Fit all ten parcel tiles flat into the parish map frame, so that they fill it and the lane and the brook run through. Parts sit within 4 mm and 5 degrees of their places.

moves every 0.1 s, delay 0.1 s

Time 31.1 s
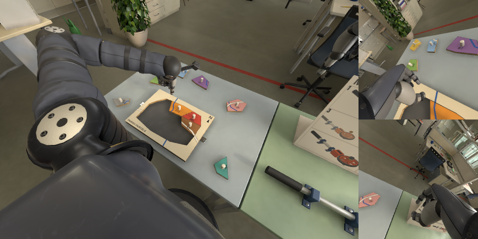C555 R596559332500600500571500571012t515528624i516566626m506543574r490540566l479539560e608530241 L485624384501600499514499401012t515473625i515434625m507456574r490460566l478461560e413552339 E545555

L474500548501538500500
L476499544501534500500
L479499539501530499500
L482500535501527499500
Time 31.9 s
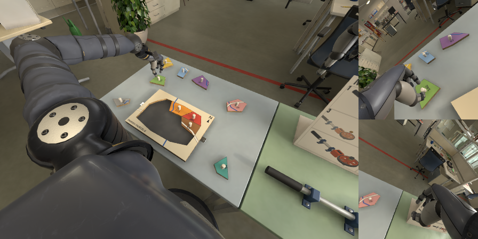C555 R596559332500600500571500571012t515528624i516566626m506543574r490540566l479539560e608530241 L469625414500600499439499421013t515473625i515434626m506456574r490460566l478461560e408553335 E545555

L498504504
L499503500
L500503499
hold
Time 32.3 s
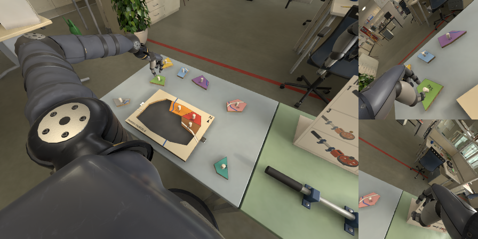C555 R596559332500600500571500571012t515528624i516566626m506543574r490540566l479539560e608530241 L469626415500600500436500423013t515473625i515434626m506456574r490460566l478461560e409553336 E545555

hold
hold
L500506500
L500513501t500495500i501505500
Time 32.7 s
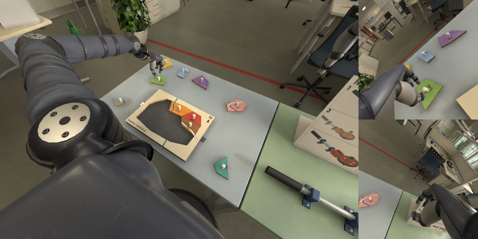C555 R596559332500600500571500571012t515528624i516566626m506543574r490540566l479539560e608530241 L469627415500600500436500423013t515473625i515434626m506456574r490460566l478461560e409553336 E545555

L499517501t500494500
L500516501t500494500i501506500
L500511500t500494500i500506500
Lt500495500i500505500
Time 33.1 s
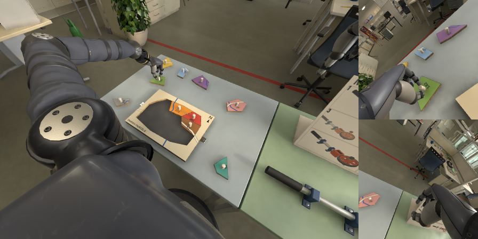C555 R596559332500600500571500571012t515528624i516566626m506543574r490540566l479539560e608530241 L468634416500600500436500423004t515467625i516440626m506456574r490460566l478461560e411554338 E545555

L500501500t500498499i500502499
Lt501494497i501506497m500500498r500500499l501499498
Lm500500497r500500497
Lt501492498i501507498l501500497
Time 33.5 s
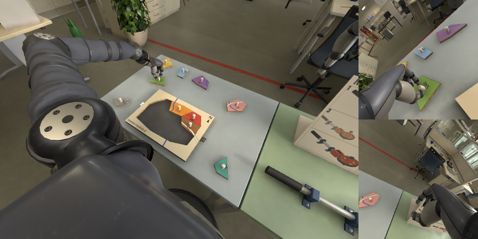C555 R596559332500600500571500571012t515528624i516566626m506543574r490540566l479539560e608530241 L468634416500600500436500423003t515466624i516441625m506456573r490460565l479460558e411554338 E545555

L500499499m500500497r500500497l500500498
L500495499t500493499m500500497r500500497l500500498
L500489499l500500498
L501482498500501500500m500500497r500499498l500499498
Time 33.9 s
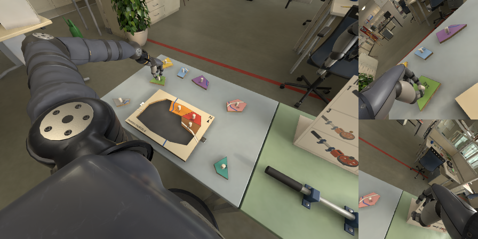C555 R596559332500600500571500571012t515528624i516566626m506543574r490540566l479539560e608530241 L468632415500600500436500423003t515466625i516441625m506456570r490460561l479460556e411554337 E545555

L502477494500504500500
L506477483500509500500
L510480471500515500500m500500498r500499499l500500499
L515485458500522500500
